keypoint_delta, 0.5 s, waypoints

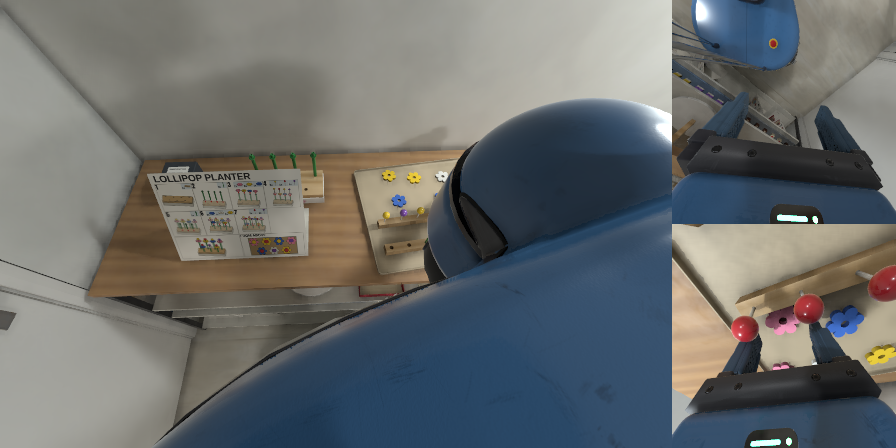R 493 774 556, 0 99 13, -100 0 -1, 67. L -238 750 -103, 0 100 0, -82 0 -58, 94. Base. Camera 824, 0 87 50, 100 0 0

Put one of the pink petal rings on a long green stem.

R500529500 L500500500 B500500500
